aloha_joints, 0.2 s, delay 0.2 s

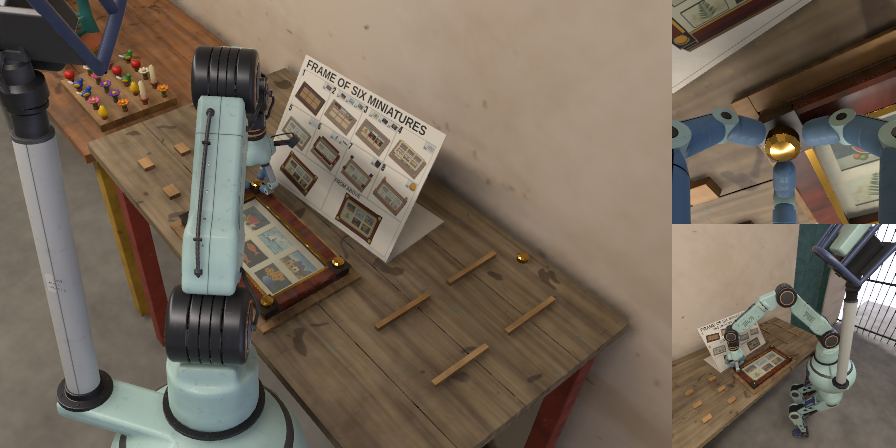R joints -16 32 90 -3 47 -162, 503 154 41, 0 1 -100, -100 0 0, 31, tips 0 -23 133, 20 12 133, -20 12 133. Torso joints 220. Base. Camera -608 -363 1075, 70 20 -69, 29 -96 1
[-0.283, 0.565, 1.577, -0.056, 0.829, -2.820, 0.22, 0.000, -0.023, 0.133, 0.020, 0.012, 0.133, -0.020, 0.012, 0.133, 0.220, 0.000, 0.000, 0.000]

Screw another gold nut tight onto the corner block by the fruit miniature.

[-0.283, 0.567, 1.575, -0.053, 0.829, -2.945, 0.22, 0.000, -0.023, 0.132, 0.021, 0.012, 0.133, -0.020, 0.012, 0.133, 0.220, 0.000, 0.000, 0.000]
